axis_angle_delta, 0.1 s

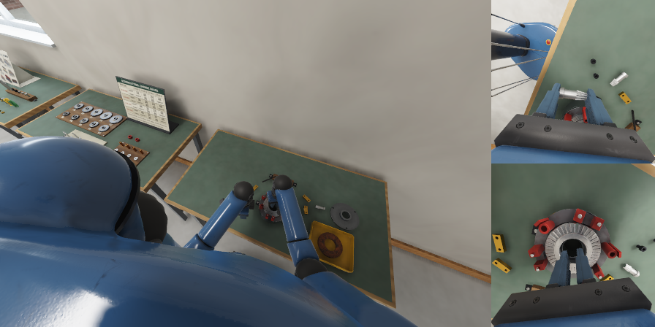R 450 18 936, 0 0 -100, -54 84 0, 16. L 339 143 974, 0 0 -100, 95 30 0, 48. Base. Camera 97 29 1759, 53 23 -82, 40 -92 0

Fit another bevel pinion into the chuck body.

right position: 0.5 -1.0 2.7; rotation: 0.01 -0.01 -1.00 1.5
left position: 1.0 -2.7 0.3; rotation: 0.00 0.00 -1.00 4.0; gripper: 3.8
base: 0.0 0.0 0.0
